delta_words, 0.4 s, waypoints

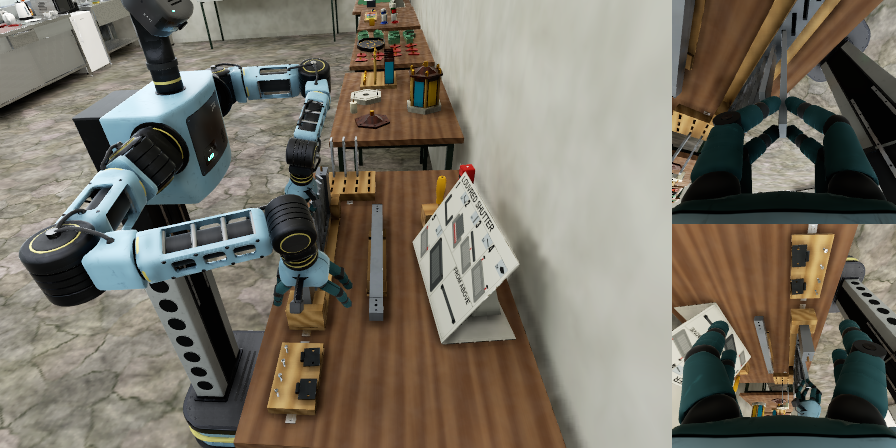R -86 552 544, 3 95 31, -100 0 9, 112, tips 19 -66 131, 19 66 131, -19 66 131, -19 -66 131. L -149 647 959, -14 96 26, -84 2 -55, 2, tips 19 8 130, 19 -10 131, -19 -10 131, -19 9 131. Base. Camera 892, -4 59 81, 100 8 0

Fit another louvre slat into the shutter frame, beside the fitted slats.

R right 0 tipaway 0 L right 2 down 10 tipaway 1 close 2t500488494i500519490m500517491r500482491 B500500500
